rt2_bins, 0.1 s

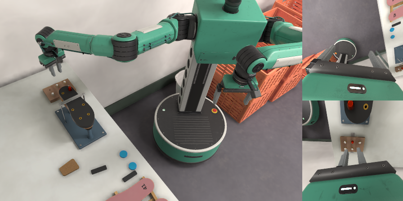R 240 -846 192, 0 0 -100, 74 -67 0, 27. L 570 -97 386, 0 0 -100, 0 -100 0, 110. Base. Camera 1189 -475 1125, -64 8 -77, 3 100 7

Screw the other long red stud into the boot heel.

0 124 125 114 128 127 172 192 128 128 128 128 128 128 0 128 128 128
